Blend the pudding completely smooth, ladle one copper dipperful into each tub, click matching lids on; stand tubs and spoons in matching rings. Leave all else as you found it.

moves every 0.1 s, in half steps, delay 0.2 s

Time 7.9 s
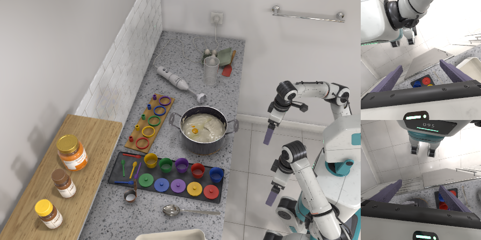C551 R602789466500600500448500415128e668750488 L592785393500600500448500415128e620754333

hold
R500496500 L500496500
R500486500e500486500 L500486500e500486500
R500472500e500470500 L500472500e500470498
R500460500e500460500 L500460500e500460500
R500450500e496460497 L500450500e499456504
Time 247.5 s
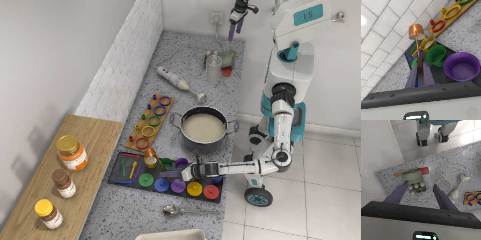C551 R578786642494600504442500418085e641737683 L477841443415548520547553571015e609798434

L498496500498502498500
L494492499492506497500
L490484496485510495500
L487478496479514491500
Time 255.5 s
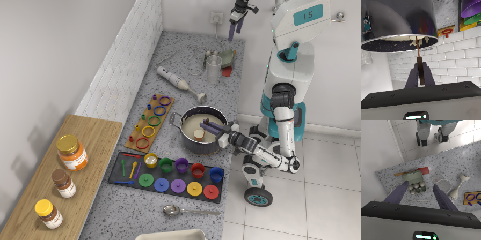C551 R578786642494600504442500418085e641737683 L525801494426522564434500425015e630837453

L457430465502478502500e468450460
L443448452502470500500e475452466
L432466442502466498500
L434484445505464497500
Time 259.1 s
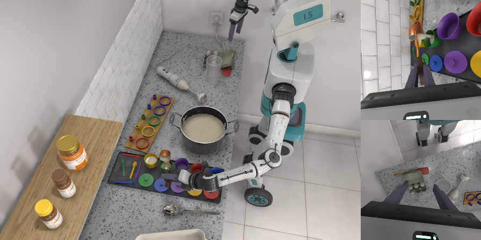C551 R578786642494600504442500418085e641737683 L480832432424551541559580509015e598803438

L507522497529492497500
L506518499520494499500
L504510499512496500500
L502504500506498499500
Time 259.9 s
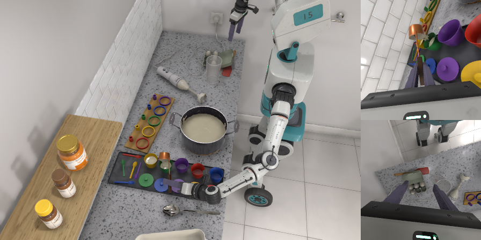C551 R578786642494600504442500418085e641737683 L481838431423542548560574532015e596809440

L502500500502500500500
L502502500506498501500
L502506500508498499500
L502508500510498500500
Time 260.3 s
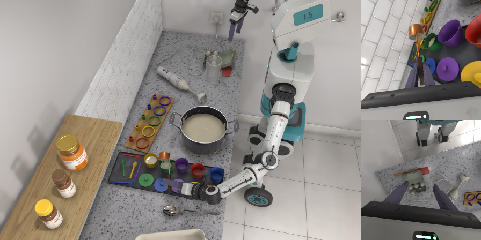C551 R578786642494600504442500418085e641737683 L481838431423541548559573533015e596809440

L502508502512498500500
L504508503512496500500
L504508501510496500500
L504508501510498500500
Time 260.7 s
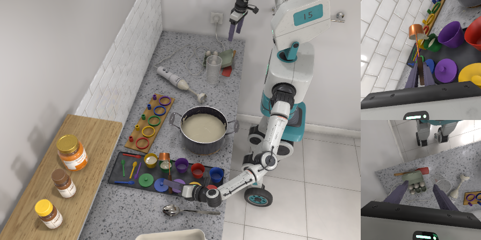C551 R578786642494600504442500418085e641737683 L482840432422537550559570541015e596811441

L502504502508498501500
L500504502506498501500
hold
hold
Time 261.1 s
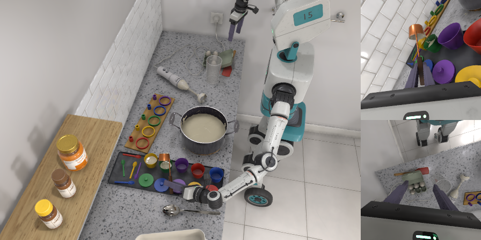C551 R578786642494600504442500418085e641737683 L482841432421534550558568545015e597813442

L502500500502500500500
hold
L500500500
hold
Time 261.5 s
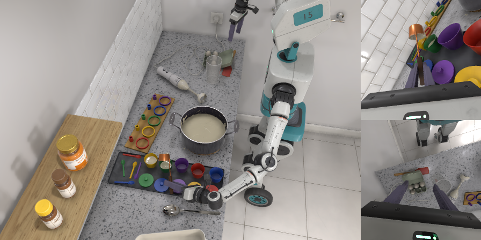C551 R578786642494600504442500418085e641737683 L483841432421534551558567546015e597814442

hold
L500496500496502499500
L498492500490502500500
L496482501482504501500
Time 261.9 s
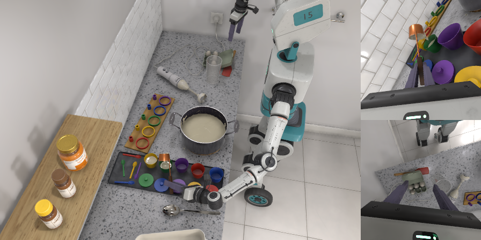C551 R578786642494600504442500418085e641737683 L482841432421534551558567545015e596813442

L494476501473506502500
L492470501467508503500e505462485
L492468501467510503500
L493468503465510502500
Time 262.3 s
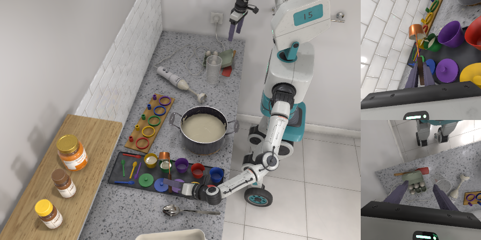C551 R578786642494600504442500418085e641737683 L481837432423543547559575529015e597808439

L493468505465508504500
L495468507465508506500
L498466512465510506500
L497464516466508507500
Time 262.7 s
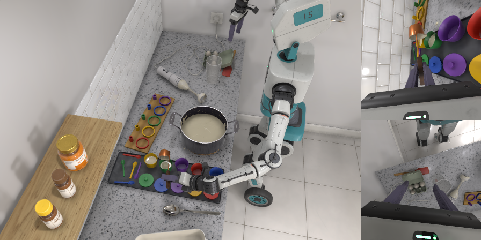C551 R578786642494600504442500418085e641737683 L479830433424552539558582503015e599801437

L499464520466508509500
L499464520466510511500
L499464520466510509500
L499464520466510509500
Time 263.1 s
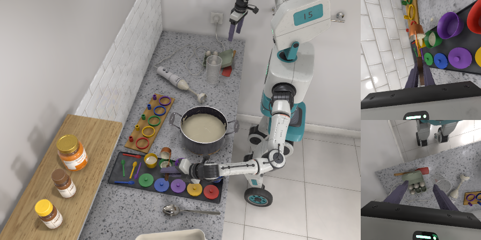C551 R578786642494600504442500418085e641737683 L479822437423557529552582477015e602801436

L499464520466508509500
L499464520466508509500
L499464520466510509500
L499464520466510509500
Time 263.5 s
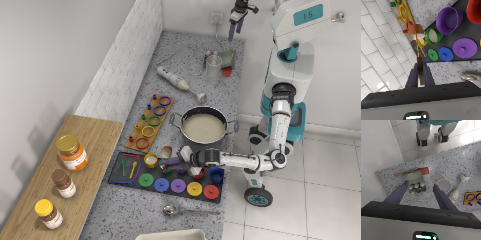C551 R578786642494600504442500418085e641737683 L479814441421558519545576453015e603800436

L502462523468512507500
L509462530471516503500
L517464535476522498500
L526466541481526493500
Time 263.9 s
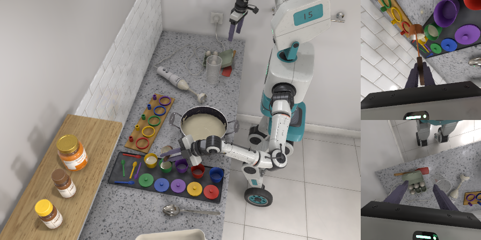C551 R578786642494600504442500418085e641737683 L480806446419558512535563431015e602798436

L531464546484530489500
L533464548484532487500
L535464546484532485500
L535464546486532488500
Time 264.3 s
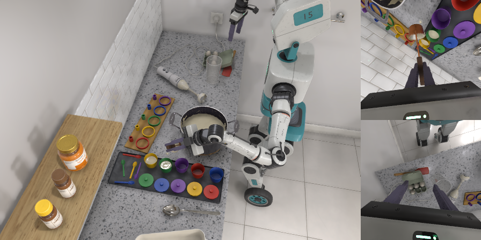C551 R578786642494600504442500418085e641737683 L486799456427566520523551417015e599792435

L535466546486532488500
L535466546484532487500
L535466546484530487500
L533472548484530487500
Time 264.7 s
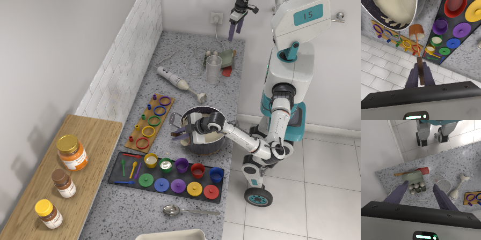C551 R578786642494600504442500418085e641737683 L494791466440575528505538408015e596782436

L528484553484530489500
L522500562481530491500
L517514570479530494500e479468515
L512524573478530496500e477470517
